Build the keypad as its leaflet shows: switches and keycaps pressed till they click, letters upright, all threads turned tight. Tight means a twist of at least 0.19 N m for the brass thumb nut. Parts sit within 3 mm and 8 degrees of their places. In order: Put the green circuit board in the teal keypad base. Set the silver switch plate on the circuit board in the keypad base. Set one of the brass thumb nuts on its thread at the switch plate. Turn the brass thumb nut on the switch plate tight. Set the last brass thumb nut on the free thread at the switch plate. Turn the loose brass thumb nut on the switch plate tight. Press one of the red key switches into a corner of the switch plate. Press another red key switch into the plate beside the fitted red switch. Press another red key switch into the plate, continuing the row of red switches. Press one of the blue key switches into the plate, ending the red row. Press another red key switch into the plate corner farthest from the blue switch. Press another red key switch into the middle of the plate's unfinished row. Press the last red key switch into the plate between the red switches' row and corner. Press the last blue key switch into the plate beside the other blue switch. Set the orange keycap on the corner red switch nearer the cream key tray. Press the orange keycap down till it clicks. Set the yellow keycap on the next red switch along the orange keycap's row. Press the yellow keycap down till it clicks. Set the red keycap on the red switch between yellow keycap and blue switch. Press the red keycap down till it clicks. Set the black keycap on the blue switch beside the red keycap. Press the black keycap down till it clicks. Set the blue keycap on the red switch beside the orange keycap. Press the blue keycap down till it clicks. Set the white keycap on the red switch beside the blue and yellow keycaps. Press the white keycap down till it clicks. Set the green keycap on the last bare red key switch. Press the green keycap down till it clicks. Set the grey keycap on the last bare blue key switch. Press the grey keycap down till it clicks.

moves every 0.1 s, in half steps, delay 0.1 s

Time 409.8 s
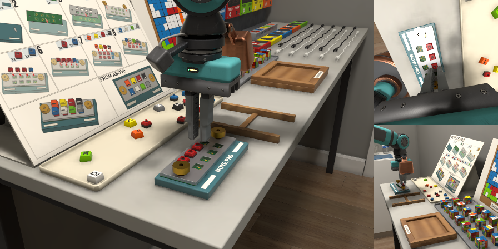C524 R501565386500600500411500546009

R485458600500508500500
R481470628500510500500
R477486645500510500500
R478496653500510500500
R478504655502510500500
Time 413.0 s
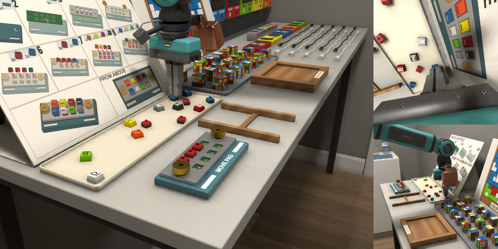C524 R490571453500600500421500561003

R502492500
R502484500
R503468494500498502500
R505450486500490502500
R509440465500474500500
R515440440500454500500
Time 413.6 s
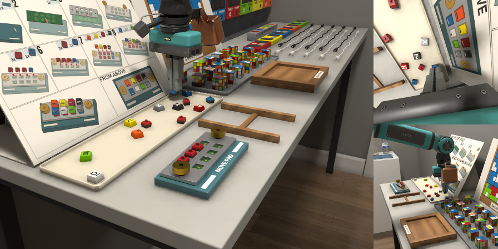C524 R490565451500600500418500557003

R518454414500432500500
R525470393500416500500
R527484379500404500500
R529496371500400500500
R528500369500396500500
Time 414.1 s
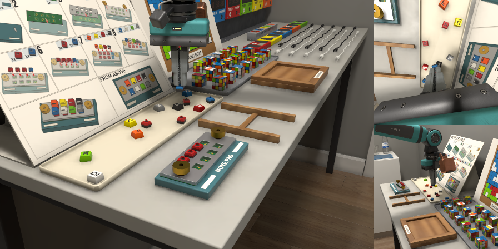C524 R493560433500600500401500512003

R528506369498396500500
R528506369498396500500
R528508369498396500500
R529508373498400500500
R527508379498406500500
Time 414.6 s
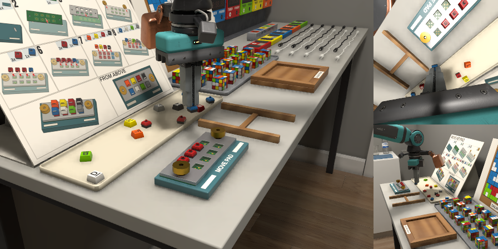C524 R498561407500600501418501443003

R523506398498420500500
R517502422498440500500
R512502451500460500500
R508500475
hold
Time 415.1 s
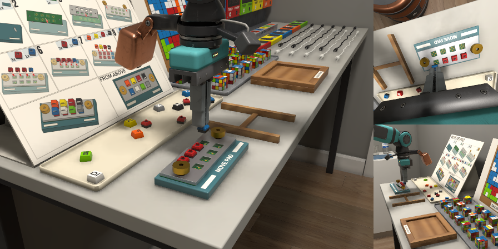C524 R502563390501600501453501412003

hold
hold
hold
R502510498
R502520498
R502526498
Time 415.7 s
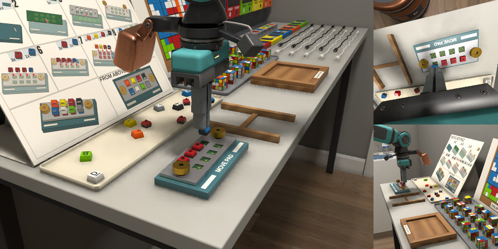C524 R502564389500600501454501411003

R504524500
R504520500
R502520500
R502522500
R502526500
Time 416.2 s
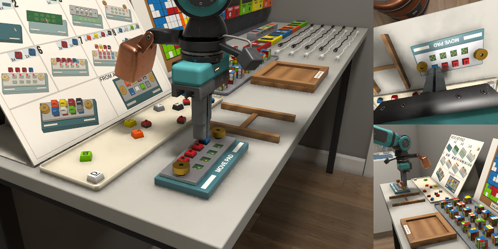C524 R502568389500600501454501411003

R502524500
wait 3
R502514498
R502504498
R502498498
R502494498
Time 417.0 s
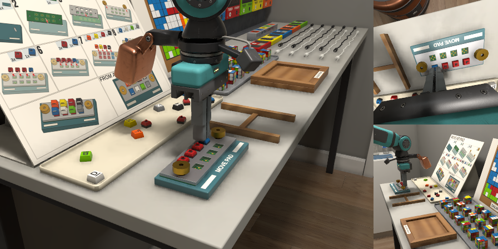C524 R502568389501600501454501411003

hold
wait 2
R502492500498500502510
R502492500498500502507
R502494500
R502496500500500500500
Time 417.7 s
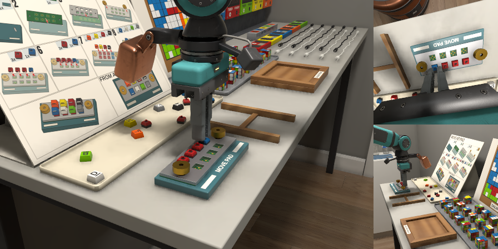C524 R502568389500600500454500411009

R502494500
R502488500
R502476504500508500500
R499464514500520500500
R495460529500538500500
R490464545500558500500
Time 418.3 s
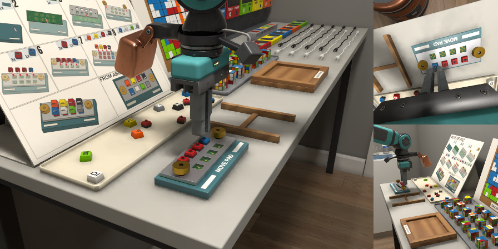C524 R502564391500600500449500414009

R487476557500576500500
R484486568500588500500
R482496572500594500500
R481502574500596500500
R483508574500596500500
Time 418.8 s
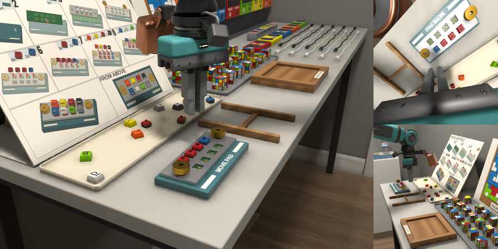C524 R498561403500600500412500453009

R483512576502598500500
R483514574502594500500
R484512570502588500500
R487508557502574502500
R492506541500554502500
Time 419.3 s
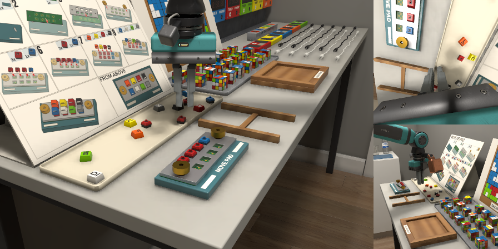C524 R494564417500600500401500516009

R494504525500534500500
R499500514500518500500
R501498506
hold
hold
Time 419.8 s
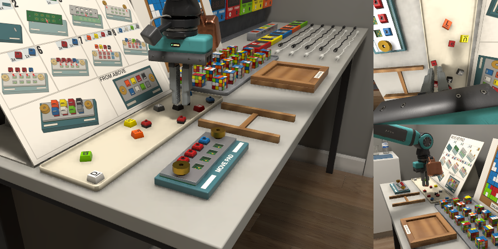C524 R493565422500600500407500536009

hold
R504510496500498500500
R505524493500496500500
R507532493
R506532495
R504524500
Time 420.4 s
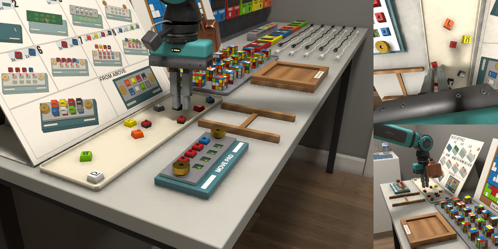C524 R494568421500600500406500534009

R502514500
hold
hold
hold
hold
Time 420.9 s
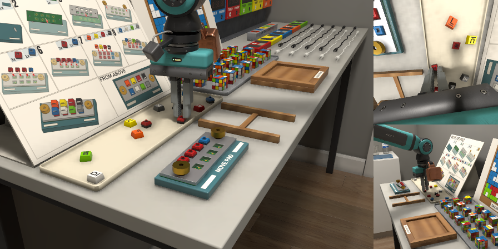C524 R494571421500600500406500534009

R502498500500500500491
hold
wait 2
R502494500
R504486500
R503470494
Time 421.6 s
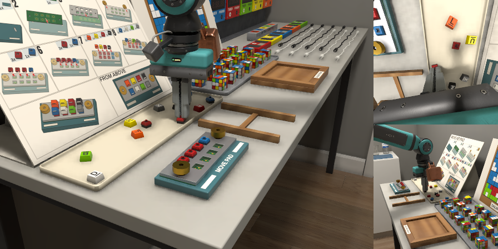C524 R494571421500600500406500534003

R505450484
R509440461500502500500
R512440431500506502500
R517454398500508500500
R521474372500510500500
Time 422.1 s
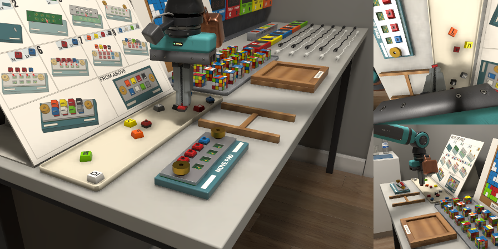C524 R495561412500600500407500536003

R523490355500510500500
R524502347498510500500
R525508349498510500500
R523510357498510500500
R519510378498510500500
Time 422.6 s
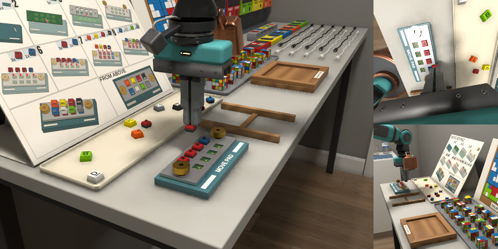C524 R499561383500600501410500543003

R516508408
R511506441
hold
hold
hold
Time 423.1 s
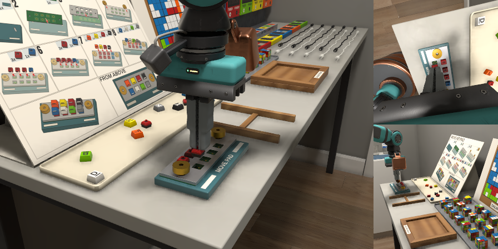C524 R501563371500600500411500546003

hold
hold
R502510498500502500500
R502520498
R502526498
R502524500
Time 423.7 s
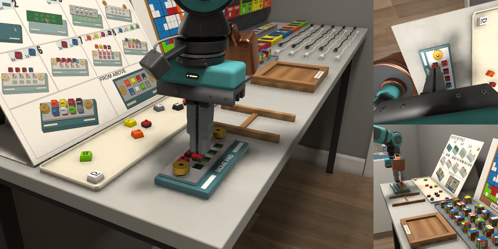C524 R501565370500600500411500546003

R502520500
R502520500
R502524500
R502532500
hold
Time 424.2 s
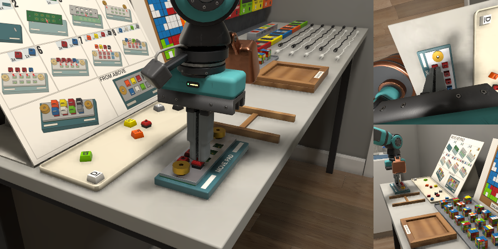C524 R501567370499600499411500546003

hold
R502522498
R502512498
R502506498
R502502498
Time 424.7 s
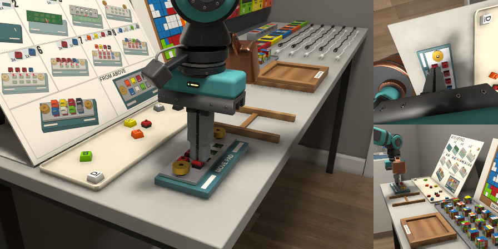C524 R501567371500600499411500546003

R502500498
hold
hold
hold
R502492498
R502482498
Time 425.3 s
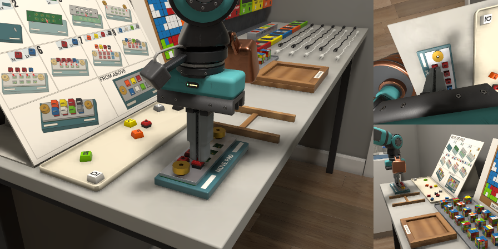C524 R501567370500600500411500546003

R502466500
R502454500
hold
R502482500
R502498500
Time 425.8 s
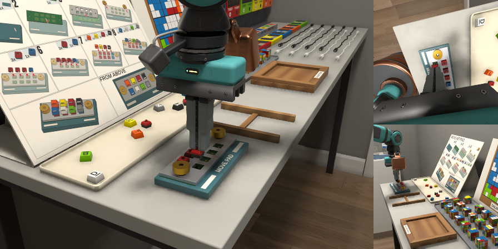C524 R501562370500600500411500546003

R502506500
hold
hold
hold
hold
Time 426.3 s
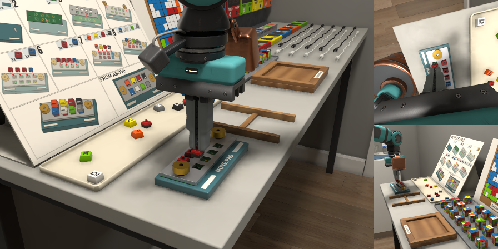C524 R501563370500600500411500546003

R502510500
R502522500
R502528500
R502524500
R504520500
R504520500
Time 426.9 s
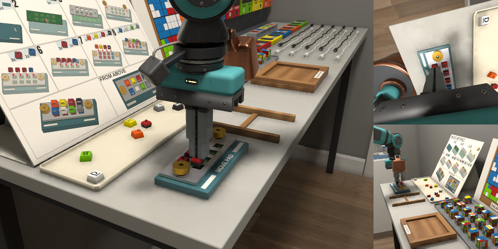C524 R501567370500600500411500546003

R504524500
R504530500
R504532500
hold
R504522500
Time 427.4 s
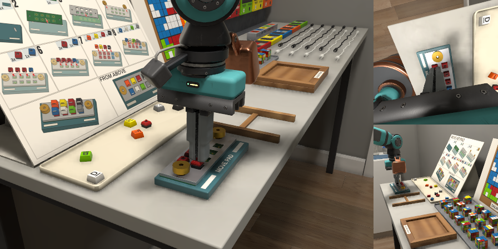C524 R501567370499600499412499547003

R504512500
R504506500
R504502500
hold
hold
hold
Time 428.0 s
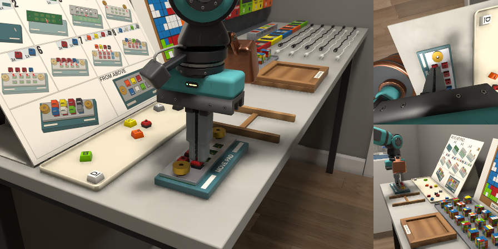C524 R501567370500600500411500546003

R504492500
R504482500
R504466500
R502454500
hold
R502482500
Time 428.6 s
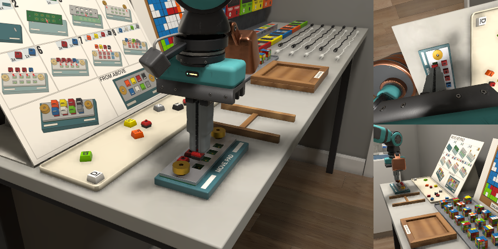C524 R501562370500600500411500546003

R502498500
R502506500
hold
hold
hold
